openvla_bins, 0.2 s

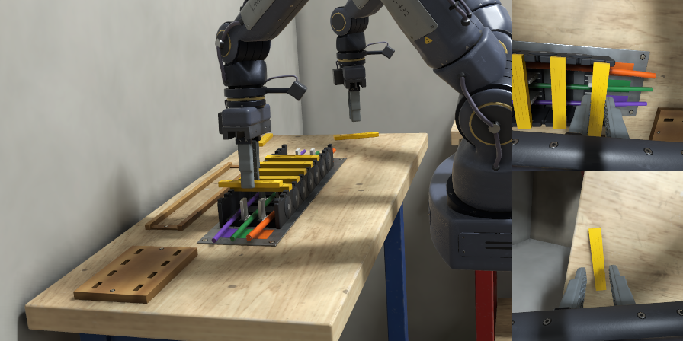R 235 -132 1895, 9 96 25, 1 25 -97, 29. L -10 15 1310, 5 99 15, -32 16 -93, 17. Base. Camera 421, -8 -96 -25

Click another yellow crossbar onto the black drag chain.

128 128 128 128 128 128 67 128 128 128 128 128 128 0 128 128 128
